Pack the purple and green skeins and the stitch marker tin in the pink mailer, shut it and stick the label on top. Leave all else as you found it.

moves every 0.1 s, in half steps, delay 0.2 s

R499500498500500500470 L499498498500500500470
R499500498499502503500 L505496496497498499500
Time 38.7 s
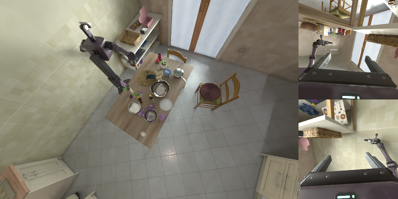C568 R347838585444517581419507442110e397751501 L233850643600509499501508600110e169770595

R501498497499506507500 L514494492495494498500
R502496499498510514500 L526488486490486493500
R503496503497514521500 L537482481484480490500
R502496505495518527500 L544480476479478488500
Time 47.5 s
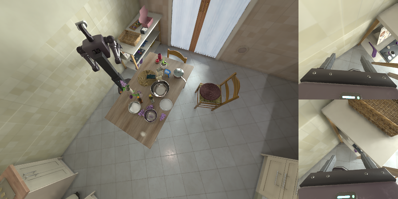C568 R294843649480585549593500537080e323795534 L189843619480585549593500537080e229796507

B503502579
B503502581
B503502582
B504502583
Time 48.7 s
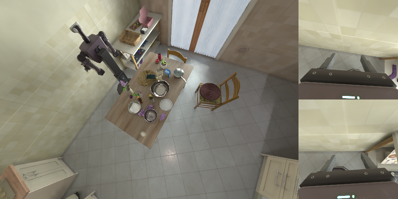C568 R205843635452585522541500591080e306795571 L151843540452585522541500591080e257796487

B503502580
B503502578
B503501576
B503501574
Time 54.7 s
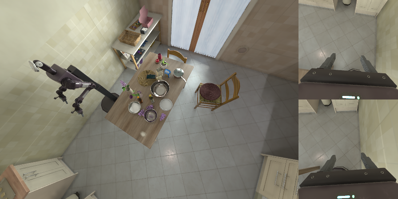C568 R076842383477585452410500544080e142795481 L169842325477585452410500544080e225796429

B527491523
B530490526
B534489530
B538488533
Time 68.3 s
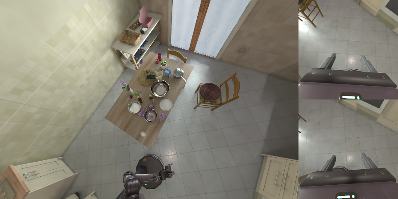C568 R519843053552585509516500401080e400795050 L513843163552585509516500401080e395796148

B513499503
B516499504
B518499505
B520499506
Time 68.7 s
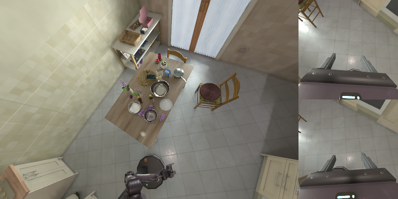C568 R525843054552585509517500401080e406795050 L517843164552585509517500401080e399796148

B523498506
B525498506
B527498507
B530498508
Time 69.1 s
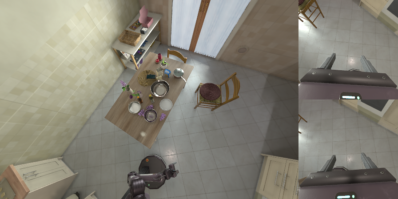C568 R534843056552585510518500402080e415795050 L525843166552585510518500402080e407796148

B532498509
B534498509
B536498509
B538498510
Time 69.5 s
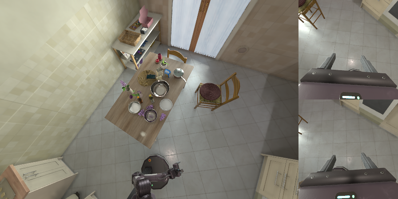C568 R548843059552585511521500402080e430795050 L536843168552585511521500402080e419796148

B539498511
B541497511
B544497511
B546497512
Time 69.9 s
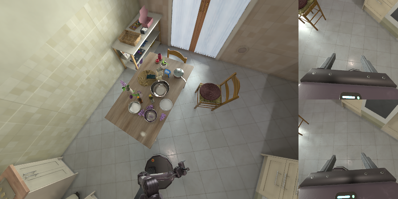C568 R566843064551585513524500403080e448795051 L551843173551585513524500403080e435796148

B547498512
B548497513
B550497513
B552497514
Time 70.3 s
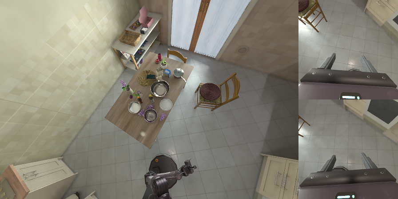C568 R588843070551585515527500404080e470795053 L568843178551585515527500404080e453796149

B553497514
B555497515
B556497515
B557497515
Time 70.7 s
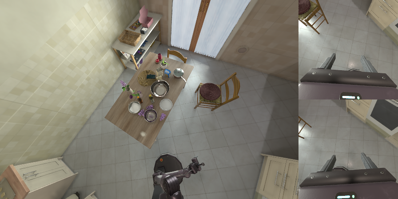C568 R612843078550585517532500405080e495795056 L588843185550585517531500405080e474796151

B558497515
B559496515
B560496516
B561497516
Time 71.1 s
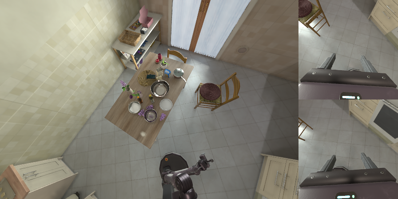C568 R639843088549585519536500407080e523795061 L609843194549585519536500407080e497796155

B562497516
B562496516
B562496517
B563497517
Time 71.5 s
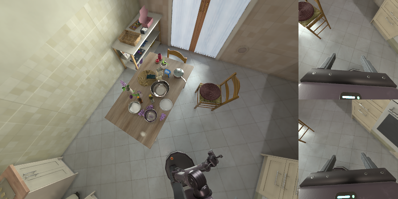C568 R666843100548585522541500409080e552795067 L632843204548585522540500408080e522796160

B564497517
B564497517
B564496517
B564496517
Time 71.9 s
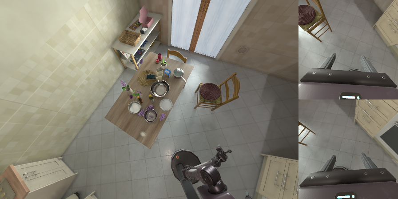C568 R694843114547585524545500411080e582795075 L654843216547585524545500411080e547796166

B564496517
B563497516
B563497517
B563497517
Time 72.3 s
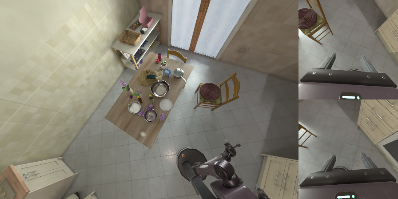C568 R722843129546585527550500413080e612795084 L677843229546585527550500413080e572796174

B563496517
B563496516
B562496516
B561497516
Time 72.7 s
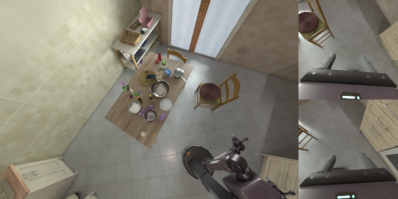C568 R748843146544585529554500416080e640795095 L698843244544585529554500416080e596796183

B560497516
B560497516
B558497515
B557497515
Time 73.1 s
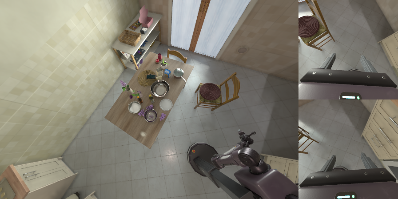C568 R773843164543585531559500419080e668795108 L718843259543585531558500419080e619796192

B556497515
B556496515
B554496514
B552497514
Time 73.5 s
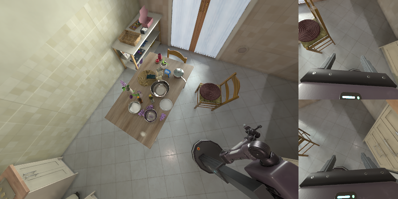C568 R795843181541585533562500422080e693795120 L735843274541585533562500422080e640796203

B550498513
B549497513
B548497513
B546497512
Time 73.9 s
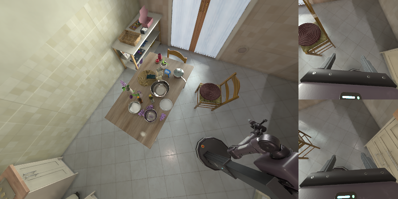C568 R815843198540585535566500425080e715795133 L751843288540585535566500424080e659796213

B544497512
B542498511
B541498511
B539498510
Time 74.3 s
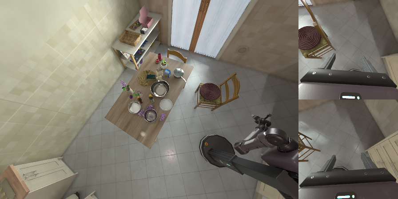C568 R832843214538585536569500427080e735795145 L765843301538585536568500427080e675796223

B536497510
B534498509
B532498508
B530498508
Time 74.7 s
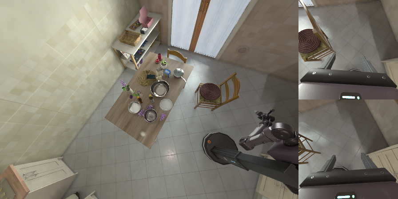C568 R845843228537585537571500429080e750795155 L775843313537585538571500429080e688796231

B528498508
B526498507
B524498506
B521499505
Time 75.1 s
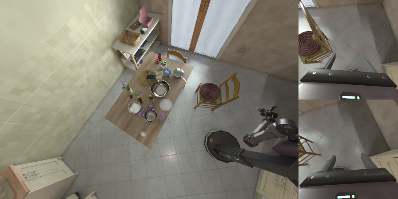C568 R855843239536585538573500431080e763795164 L783843322536585539573500431080e699796238

B519499505
B516499504
B514499504
B511499503
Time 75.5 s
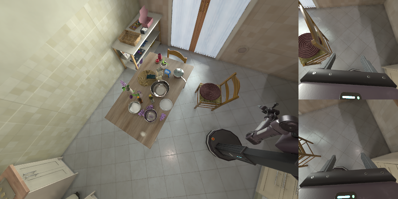C568 R863843247535585539574500433080e771795170 L789843329536585539574500432080e706796243

B509499502
B507500502
B504500501
hold
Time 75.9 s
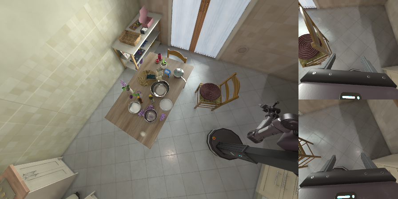C568 R867843251535585539574500433080e776795174 L792843332535585539574500433080e710796246

hold
hold
hold
hold
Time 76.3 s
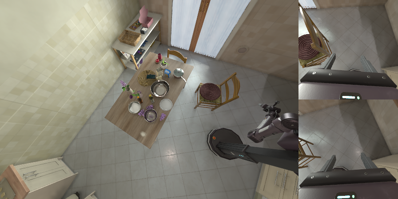C568 R867843252535585539575500433080e776795175 L793843333535585540574500433080e711796247

hold
B501500501
B503499502
B506498503
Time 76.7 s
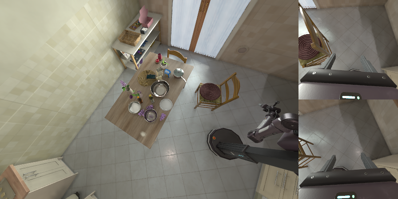C568 R867843252535585539575500433080e777795175 L793843333535585540574500433080e711796247

B509497505
B512497506
B514496508
B516496509
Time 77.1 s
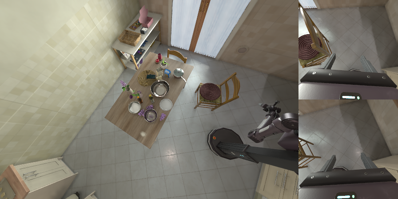C568 R869843254535585540575500434080e779795176 L794843334535585540575500434080e713796248

B518495511
B521494512
B523494513
B526493514
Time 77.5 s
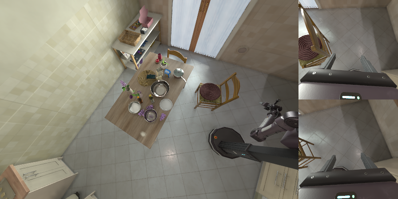C568 R875843261534585541577500436080e787795180 L797843339534585541577500436080e718796250

B528492516
B530492518
B532492519
B535491520
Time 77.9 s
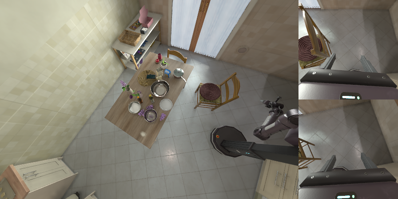C568 R883843272532585542580500440080e799795187 L802843346532585542580500440080e728796254

B537490521
B539489522
B541489523
B543489525
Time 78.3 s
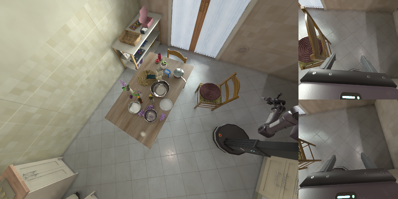C568 R893843287529585544583500445080e815795198 L808843356529585544583500445080e739796260

B545488526
B547488527
B548488527
B550487528
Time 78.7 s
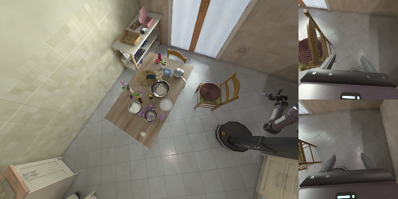C568 R905843307526585546587500451080e834795212 L815843370526585546587500451080e754796268

B551486529
B553486531
B555486532
B556486532
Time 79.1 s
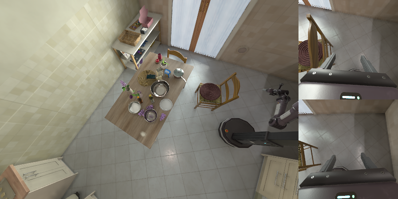C568 R917843331521585548591500459080e855795230 L822843386521585548591500459080e770796279

B557486532
B558485533
B559485534
B560485534
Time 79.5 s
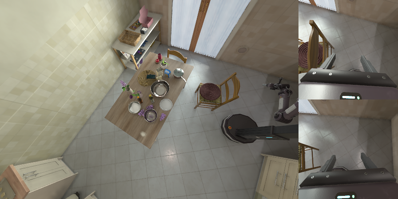C568 R928843360516585550595500469080e875795253 L828843404516585550595500468080e786796293

B561485535
B562484536
B562484536
B563484536
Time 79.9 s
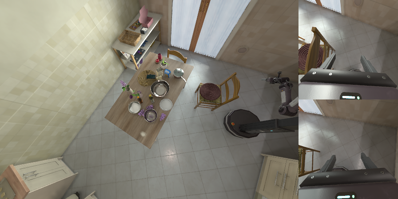C568 R936843391511585552598500479080e895795279 L831843425511585552598500479080e802796310

B564484536
B564484536
B564484536
B564484537
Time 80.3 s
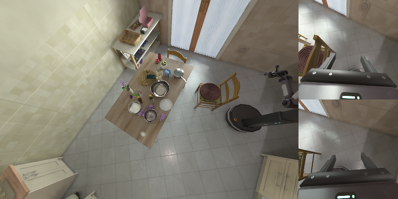C568 R941843425505585553600500490080e913795309 L833843447505585553599500490080e817796329

B565484537
B565484537
B564484537
B563484536
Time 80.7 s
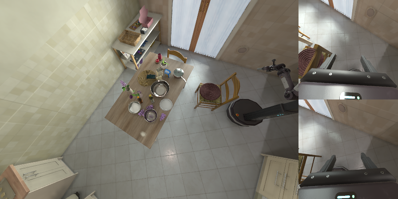C568 R942843460499585553600500502080e928795342 L832843469499585553600500501080e830796350

B563484536
B563484536
B563484536
B562484535
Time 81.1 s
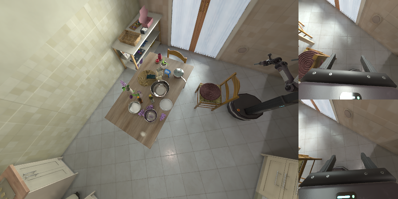C568 R939843495493585552599500513080e938795375 L829843491493585552599500513080e840796373

B561484535
B561485535
B560485534
B558485533
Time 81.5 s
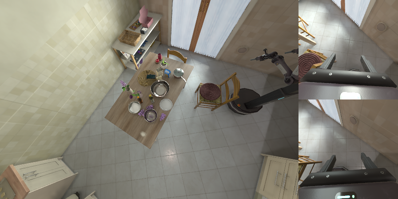C568 R932843528487585551597500524080e945795409 L824843512487585551597500524080e848796396

B557485533
B556486532
B555486531
B553486530
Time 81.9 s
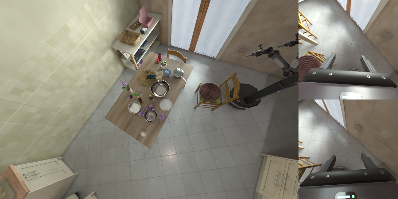C568 R923843558482585550594500534080e948795442 L816843531482585550594500534080e853796418

B552486530
B550487529
B549488528
B547488527
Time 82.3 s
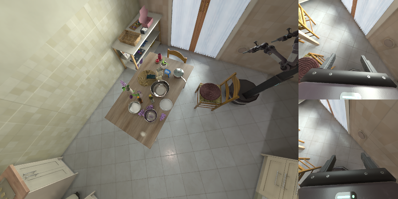C568 R911843585477585548590500543080e947795471 L808843548477585548590500543080e855796439

B545488526
B543489525
B542489523
B539489522
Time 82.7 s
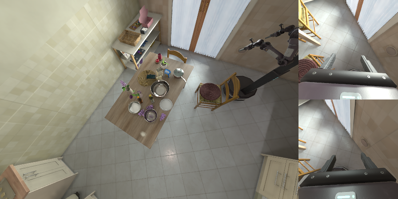C568 R899843608473585545586500550080e944795497 L799843562473585546586500550080e855796457

B537490521
B535491520
B533491519
B531492518
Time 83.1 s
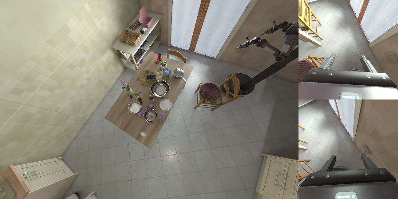C568 R887843626470585543583500556080e940795519 L791843573470585544583500556080e854796472

B528492517
B526493515
B524493513
B522494512
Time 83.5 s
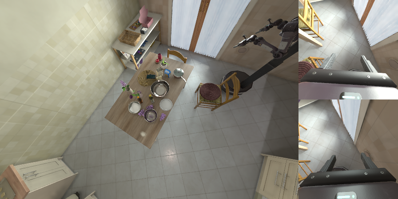C568 R877843639468585542579500561080e936795536 L783843581468585542579500561080e853796484

B519495511
B516496510
B514496508
B512497507
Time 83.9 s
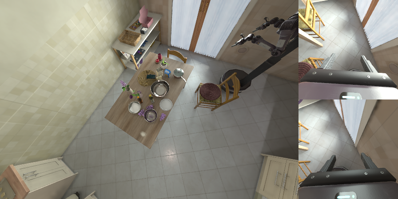C568 R869843649466585540577500564080e932795547 L778843587466585540577500564080e851796493

B509497505
B506498504
B504499502
hold
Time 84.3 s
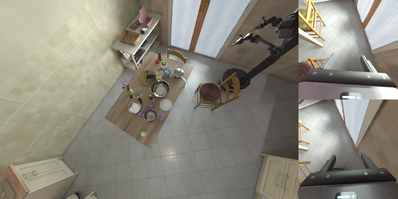C568 R865843654465585540575500566080e930795554 L775843590465585540576500565080e850796497

hold
hold
B501500500
B503501500
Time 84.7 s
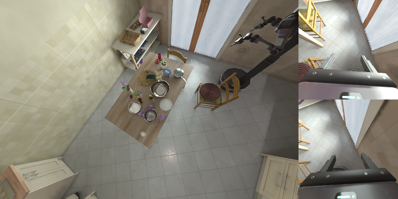C568 R864843654465585540575500566080e930795555 L775843590465585540575500566080e850796498

B505501500
B508502501
B510503501
B513504501
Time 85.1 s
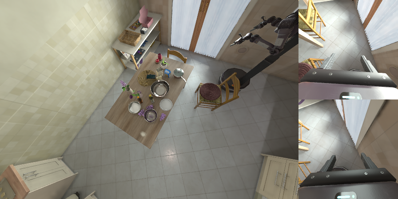C568 R863843655465585540575500566080e929795556 L774843591465585540575500566080e849796499

B516505501
B518505501
B520506501
B523507502
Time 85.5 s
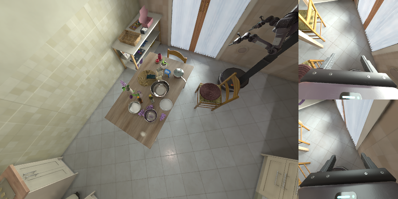C568 R858843658465585540575500566080e924795560 L769843594465585540575500566080e844796503

B525507502
B527508502
B530509502
B533509502
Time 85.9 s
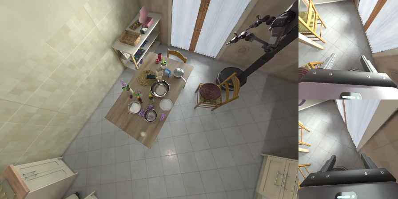C568 R849843665465585539575500567080e916795566 L761843600465585539575500566080e836796509

B535510502
B536511502
B538511503
B541512503
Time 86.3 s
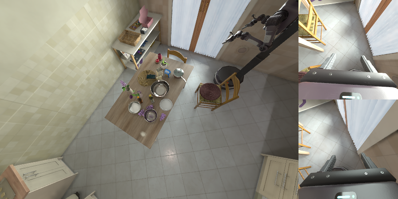C568 R837843674464585539574500567080e904795575 L748843608464585539574500567080e825796518

B543513503
B544513503
B546513503
B548514503
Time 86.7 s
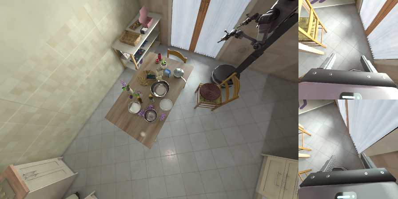C568 R821843685464585539574500568080e888795587 L733843619464585539574500567080e810796529

B550515503
B552515503
B553515504
B554516504
